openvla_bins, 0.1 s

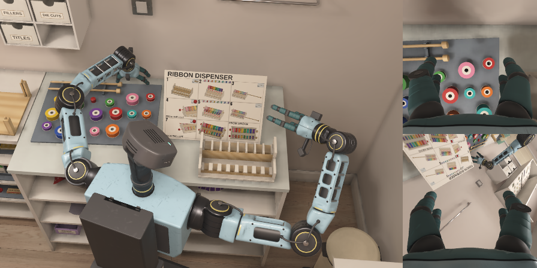R 269 -57 1477, -63 -38 68, -69 -13 -71, 112, tips 19 -66 131, 19 66 131, -19 66 131, -19 -66 131. L -301 -247 2005, 1 25 97, 100 7 -3, 112, tips 19 66 131, 19 -66 131, -19 -66 131, -19 66 131. Base. Camera 1544, 2 -63 -77

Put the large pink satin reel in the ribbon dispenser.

109 122 152 134 126 107 255 128 128 128 128 128 128 128 128 128 128 128 128 128 128 128 128 128 128 255 128 128 128 128 128 128 128 128 128 128 128 128 128 128 128
